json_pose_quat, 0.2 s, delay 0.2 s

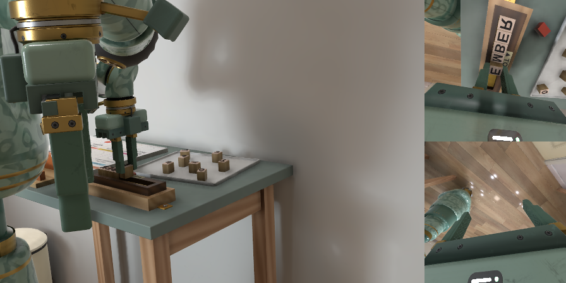R 247 -652 245, 0 0 -100, 0 -100 0, 110. L 304 62 75, 0 -1 -100, 79 61 0, 24. Base. Camera 277 -1081 373, 19 96 -22, 98 -20 -6
{"right": {"position": [0.247, -0.652, 0.245], "rotation": [0.000, 1.000, 0.000, 0.000], "gripper": 0.110}, "left": {"position": [0.304, 0.062, 0.075], "rotation": [0.002, 0.443, 0.896, -0.002], "gripper": 0.024}, "base": [0.000, 0.000, 0.000]}

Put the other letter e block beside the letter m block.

{"left": {"position": [0.303, 0.064, 0.064], "rotation": [0.002, 0.442, 0.897, -0.003], "gripper": 0.000}}
